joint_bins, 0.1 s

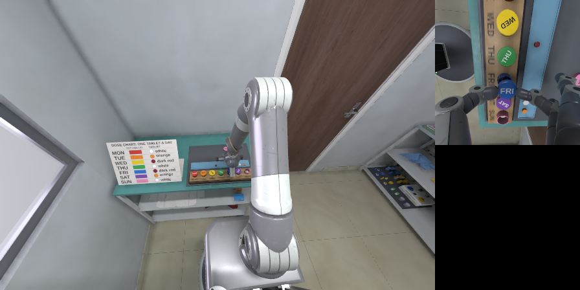R joints 2 39 4 121 -15 19 7, 521 13 82, 6 0 -100, 100 -3 6, 32, tips 0 -29 158, 30 102 173, 0 25 161, -30 102 173. Torso joints 875. Base. Camera 17 149 921, 65 -6 -76, -10 -100 0

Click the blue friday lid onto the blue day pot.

128 128 128 128 128 128 128 28 128 129 127 128 128 128 128 127 127 128 127 129 128 128 128 128
